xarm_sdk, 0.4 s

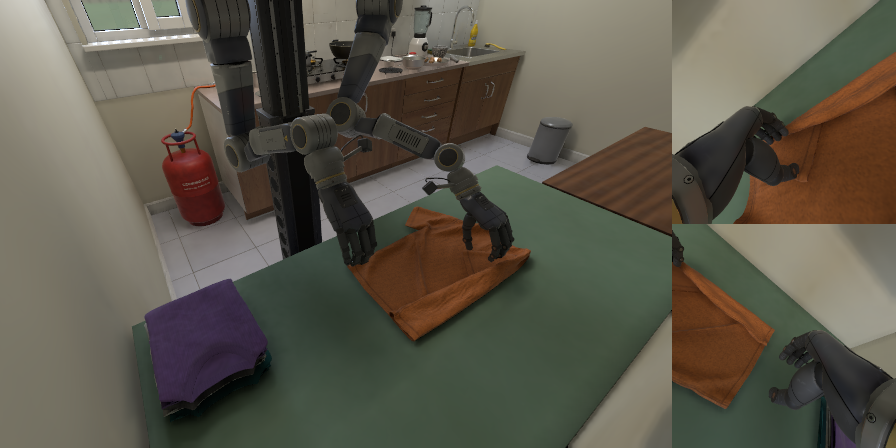R 467 -148 933, 0 0 -100, 100 -1 0, 47, tips 15 16 125, 21 77 126, 4 78 125, -12 78 122, -28 80 109. L 572 158 842, 21 0 -98, -98 0 -21, 47, tips 15 -16 124, 21 -78 125, 4 -77 126, -13 -78 122, -28 -80 110. Base. Camera 838 -433 1354, -66 43 -61, 56 83 -2
right.set_servo_cartesian([466.8, -147.7, 932.5, 179.9, 0.0, 89.5])
right.set_gripper_position(417)
right.move_thumb(14.6, 15.6, 124.5)
right.move_index(21.3, 77.4, 125.8)
right.move_middle(3.8, 78.1, 125.3)
right.move_ring(-12.4, 78.5, 121.7)
right.move_little(-27.5, 80.4, 109.4)
left.set_servo_cartesian([572.4, 157.7, 841.6, -168.1, -0.1, -90.3])
left.set_gripper_position(414)
left.move_thumb(14.9, -15.7, 124.5)
left.move_index(21.1, -77.7, 125.1)
left.move_middle(3.9, -77.3, 125.5)
left.move_ring(-12.7, -78.1, 122.0)
left.move_little(-27.6, -80.1, 109.5)
base.move(0.0, 0.0, 0.0)

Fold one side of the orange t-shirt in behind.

right.set_servo_cartesian([466.8, -147.5, 932.6, 179.9, 0.0, 89.5])
right.move_thumb(14.8, 16.0, 124.5)
right.move_index(21.2, 77.6, 125.8)
right.move_middle(3.9, 77.5, 125.3)
right.move_ring(-12.4, 78.3, 121.7)
right.move_little(-27.5, 80.6, 109.3)
left.set_servo_cartesian([571.2, 153.8, 832.1, -168.1, -0.1, -90.3])
left.set_gripper_position(415)
left.move_thumb(14.7, -15.6, 124.5)
left.move_index(21.0, -77.6, 125.1)
left.move_middle(4.0, -77.5, 125.5)
left.move_ring(-12.6, -78.2, 122.0)
left.move_little(-27.4, -79.6, 109.5)
base.move(-0.1, 0.0, 0.0)
